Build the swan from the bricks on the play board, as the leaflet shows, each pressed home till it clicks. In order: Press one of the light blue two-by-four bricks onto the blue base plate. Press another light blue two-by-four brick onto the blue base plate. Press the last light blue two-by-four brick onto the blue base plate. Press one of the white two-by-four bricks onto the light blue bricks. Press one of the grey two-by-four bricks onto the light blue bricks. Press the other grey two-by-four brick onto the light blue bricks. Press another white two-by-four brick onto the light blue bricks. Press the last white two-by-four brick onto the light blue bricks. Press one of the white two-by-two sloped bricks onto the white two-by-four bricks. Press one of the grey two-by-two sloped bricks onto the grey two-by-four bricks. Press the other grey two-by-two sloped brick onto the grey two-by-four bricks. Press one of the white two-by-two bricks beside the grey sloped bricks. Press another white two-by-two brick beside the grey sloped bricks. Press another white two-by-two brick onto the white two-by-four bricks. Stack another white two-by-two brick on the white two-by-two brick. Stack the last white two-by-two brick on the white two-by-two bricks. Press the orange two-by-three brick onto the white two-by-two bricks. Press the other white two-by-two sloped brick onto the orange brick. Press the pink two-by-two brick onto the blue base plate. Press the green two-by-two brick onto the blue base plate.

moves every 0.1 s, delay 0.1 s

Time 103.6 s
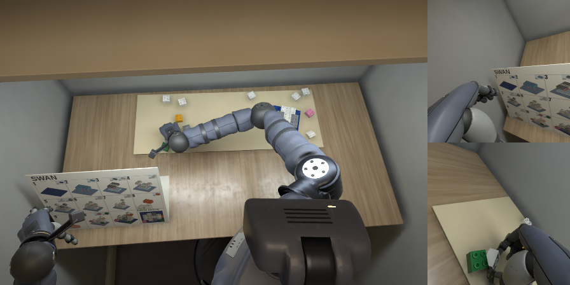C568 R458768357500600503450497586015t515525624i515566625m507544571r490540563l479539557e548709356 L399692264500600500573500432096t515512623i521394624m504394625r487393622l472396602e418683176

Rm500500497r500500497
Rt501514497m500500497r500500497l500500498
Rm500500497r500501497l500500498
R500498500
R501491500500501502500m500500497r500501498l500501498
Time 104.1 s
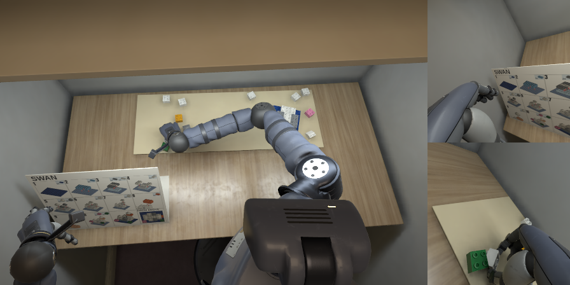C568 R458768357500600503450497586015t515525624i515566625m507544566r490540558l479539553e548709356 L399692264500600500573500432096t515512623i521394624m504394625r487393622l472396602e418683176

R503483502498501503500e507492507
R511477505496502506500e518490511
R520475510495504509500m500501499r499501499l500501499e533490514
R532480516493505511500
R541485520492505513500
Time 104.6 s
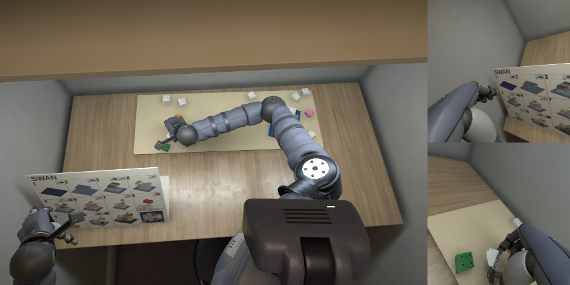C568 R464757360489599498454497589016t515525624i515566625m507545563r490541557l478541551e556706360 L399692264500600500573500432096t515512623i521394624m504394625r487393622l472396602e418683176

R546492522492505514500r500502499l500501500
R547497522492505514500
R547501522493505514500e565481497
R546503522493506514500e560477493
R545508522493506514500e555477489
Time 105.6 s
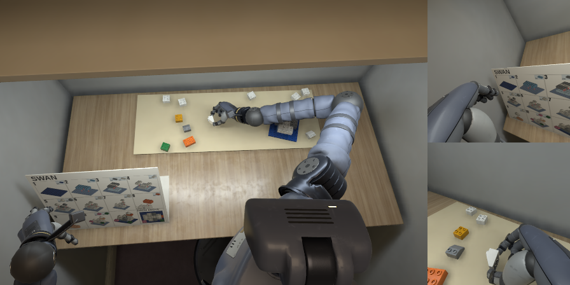C568 R507763379441579484473500596016t515525624i515566625m507545563r490543556l478542551e613690355 L399692264500600500573500432096t515512623i521394624m504394625r487393622l472396602e418683176

R501515501499501503500
R500511500
R500509500
R500508500
hold
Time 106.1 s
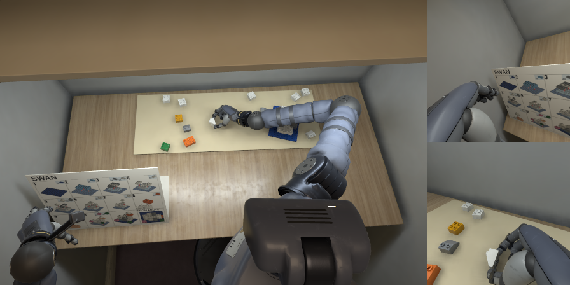C568 R507769380438577483474500597016t515525624i515566625m507545563r490543556l478542551e613695354 L399692264500600500573500432096t515512623i521394624m504394625r487393622l472396602e418684177

hold
R500501499
hold
Rt501511497i502489497
Rt500504499i500496499
R500500500t500499500i500501500
Rt500498500i500502500
Rt500496500i500503500
Rt500496500i500503500
Rt500495500i500507500m500499505r500498504l501498503
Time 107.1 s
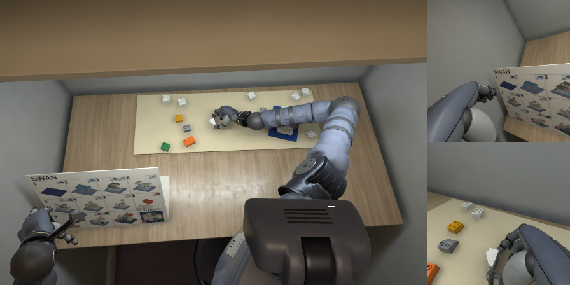C568 R507770380438577483474500597021t515522624i515570625m507545563r490543556l478542551e613695353 L399692264500600500573500432096t515512623i521394624m504394625r487393622l472396602e418684177

Rt500497500m500499506l500499503
Rm499500506r500498506l500499504
Ri500501500m499500506
Rm500500505r500500504
R500500500501500499500r500500502l500500502
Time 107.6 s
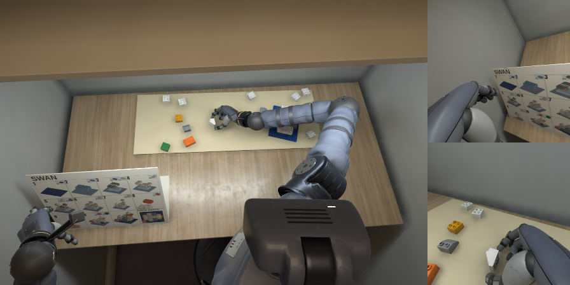C568 R507770380438577483474500597027t515518624i515576625m506544572r490540562l478540556e613695353 L399692264500600500573500432096t515512623i521394624m504394625r487393622l472396602e418684177

R500499500501500498500m500500502r500500502
R499498499502500494500r500500502
R498498500503501490500l501500501
R497498499504501486500
R497498499504501483500
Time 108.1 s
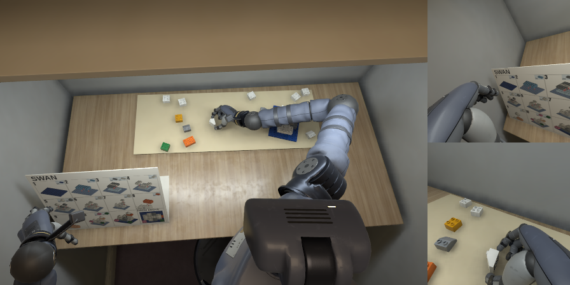C568 R507770380447584487475499597027t515518624i515576625m506544574r490541565l478540558e611695355 L399692264500600500573500432096t515512623i521394624m504394625r487393622l472396602e418684177

R497498499504500481500l500499501
R497498498505500481500
R497499498505501481500
R496499499505501482500l501500501
R496499499505501482500e472507507
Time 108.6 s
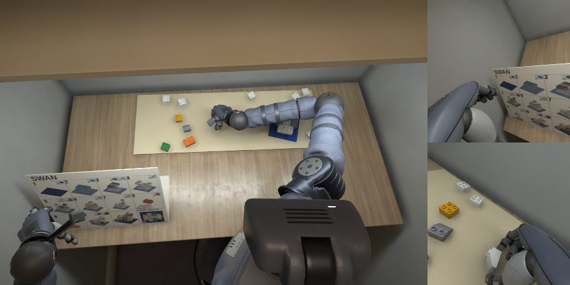C568 R507769379479598494476501597027t515518624i515576625m506544574r490541566l478539559e602697359 L399692264500600500573500432096t515512623i521394624m504394625r487393622l472396602e418684177

R497499499505501481500
R497499499505501481500
R496500499505501481500
R496500499505501482500
R496500499505500482500
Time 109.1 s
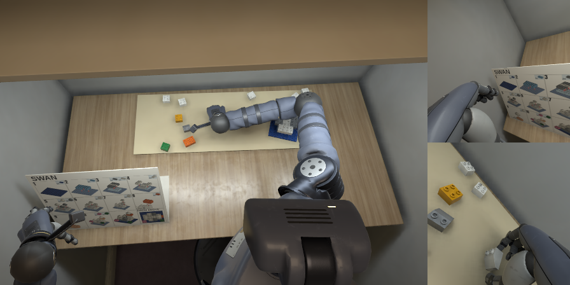C568 R506769379514599503478500597027t515518624i515576625m506544574r490541566l479539559e586702362 L399692264500600500573500432096t515512623i521394624m504394625r487393622l472396602e418684176

R497501499505500482500
R497501500505501484500
R498501499504501487500
R499500499502500491500
R500500500501500495500
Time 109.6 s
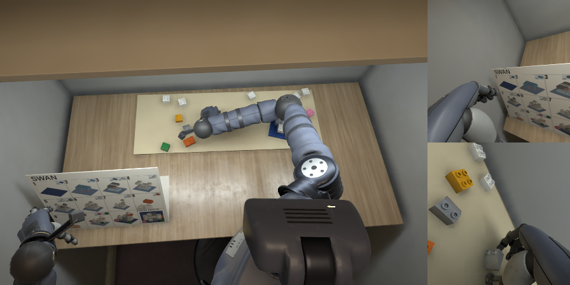C568 R506769379542590509479500598027t515518624i515576625m506544574r490541566l479539559e570706362 L399692264500600500573500432096t515512623i521394624m504394625r487393622l472396602e418683176

R500500500
hold
hold
R499500500500501500500t500505500i500495500
R499500500500502500500
R500500500500502500500i500495500
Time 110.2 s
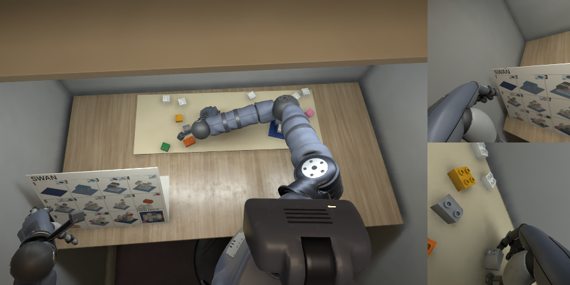C568 R506769379544589510479500598025t515519624i515575626m506544574r490541566l479539559e567706361 L399692264500600500573500432096t515512623i521394624m504394625r487393622l472396602e418684176

Rt500503500i500494500
Rt500503500
Rt500503500i500494500
R500500500500500501500t499500500i500498499
R501499500499500503500t500505499i501493498m500500499r500500499l500500499
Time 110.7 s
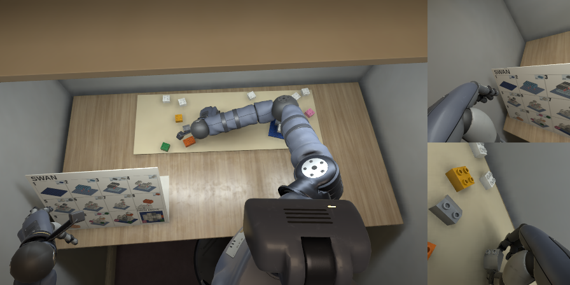C568 R506769379545589509481500598017t515524624i515568626m506544574r490541566l479539559e567706361 L399692264500600500573500432096t515512623i521394624m504394625r487393622l472396602e418684176

R503498501498500507500t501511498i502488497m500500497r500500497l500500497
R505497502497500512500t502515497i502487497
R506497501496500516500m500500497r500500497l501500497
R507498501495500518500t501515496i501486496m500500497r500500497e534490502
R507499502495500518500m500500497l500501498e534489501
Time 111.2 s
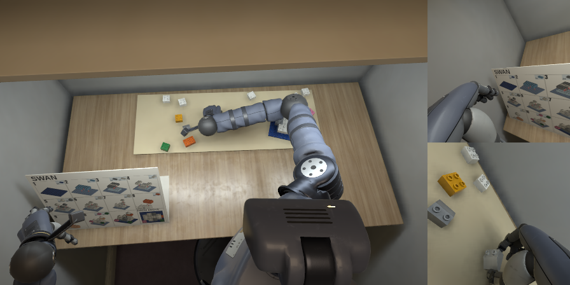C568 R507768379529596505481500598015t515524624i516566625m506544571r490541563l479540556e577705362 L399692264500600500573500432096t515512623i521394624m504394625r487393622l472396602e418684176

R506499502496500518500m500500497r500500497l500500498e534490499
R506500501496500519500e534490497
R507501501495500519500m500500497r500501497l500501498
R507501502495500519500
R507501502496500518500m500500497r500501498l500501498
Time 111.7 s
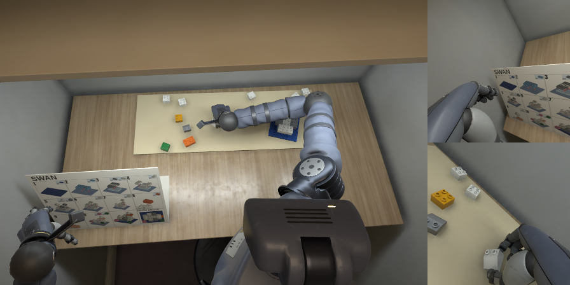C568 R509769380494600497480501598015t515525624i515566625m506544567r490541559l479540553e595699361 L399692264500600500573500432096t515512623i521394624m504394625r487393622l472396602e418683176

R506502501496500518500
R506503501495500519500
R506503502495500519500m500501499r499501499l500501499
R505504502496500519500
R505505501496500519500
